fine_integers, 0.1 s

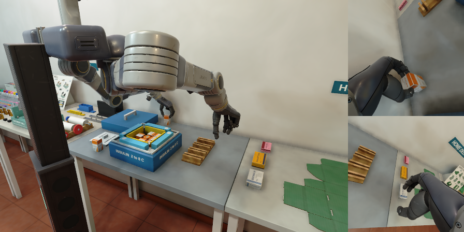R 383 -389 252, 0 0 -100, 100 1 0, 47, tips 15 16 124, 23 78 125, 7 78 125, -10 40 66, -21 39 59. L 655 250 69, 14 9 -99, -53 85 0, 33, tips 15 -23 124, 24 -71 125, 6 -71 125, -10 -42 57, -22 -42 52. Base. Camera -213 -775 589, 63 69 -36, 74 -68 0
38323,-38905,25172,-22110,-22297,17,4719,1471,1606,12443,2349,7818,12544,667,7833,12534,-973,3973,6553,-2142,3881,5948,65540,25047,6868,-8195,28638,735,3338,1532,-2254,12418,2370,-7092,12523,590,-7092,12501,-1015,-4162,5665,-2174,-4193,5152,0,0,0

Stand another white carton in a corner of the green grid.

38328,-38906,25171,-22110,-22297,17,4750,1478,1584,12444,2347,7838,12546,664,7844,12533,-979,3959,6551,-2120,3882,5955,65576,25054,7697,-8195,28635,737,1895,1617,-3398,12152,2264,-6533,12424,571,-6537,12336,-1052,-4192,5640,-2174,-4193,5052,4,-6,2
